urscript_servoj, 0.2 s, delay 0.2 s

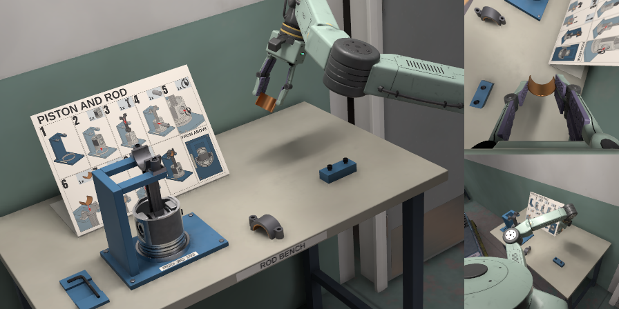R joints -41 108 84 93 98 102 -139, 813 16 968, 28 36 -89, 96 -7 27, 49. Torso joints 611. Base. Camera -101 1444 1711, 52 -71 -47, -83 -54 -11
servoj([-0.7155, 1.8884, 1.4617, 1.6208, 1.7060, 1.7738, -2.4193])
rq_move(152)
set_torso([0.611])
set_base([0.000, 0.000, 0.0000])

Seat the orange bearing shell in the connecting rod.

servoj([-0.8727, 1.9819, 1.5247, 1.6954, 1.8897, 1.7801, -2.1594])
rq_move(172)
